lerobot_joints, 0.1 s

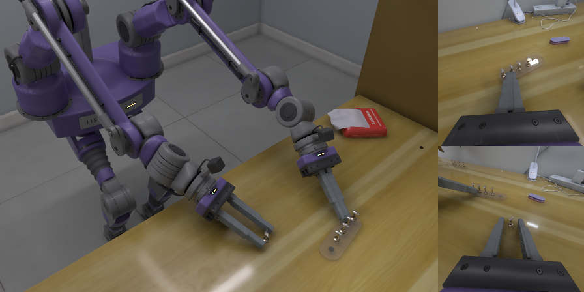R joints -5 41 118 50 18 125, 743 -43 15, 87 32 -37, 34 -94 0, 30. L joints -1 50 100 31 24 143, 814 118 21, 83 -22 -52, -26 -97 0, 0. Torso joints 153. Camera 1061 -415 650, -59 49 -64, 64 77 -1
{"right_j1.pos": -5.4, "right_j2.pos": 41.1, "right_j3.pos": 118.3, "right_j4.pos": 49.8, "right_j5.pos": 17.5, "right_j6.pos": 125.0, "right_grip.pos": 38, "left_j1.pos": -0.5, "left_j2.pos": 49.8, "left_j3.pos": 100.5, "left_j4.pos": 31.5, "left_j5.pos": 23.8, "left_j6.pos": 143.1, "left_grip.pos": 0, "t1.pos": 152.8}

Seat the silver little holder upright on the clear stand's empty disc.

{"right_j1.pos": -5.5, "right_j2.pos": 41.8, "right_j3.pos": 118.0, "right_j4.pos": 49.5, "right_j5.pos": 17.5, "right_j6.pos": 125.3, "right_grip.pos": 30, "left_j1.pos": -0.5, "left_j2.pos": 50.3, "left_j3.pos": 100.3, "left_j4.pos": 30.9, "left_j5.pos": 24.3, "left_j6.pos": 143.5, "left_grip.pos": 0, "t1.pos": 152.7}
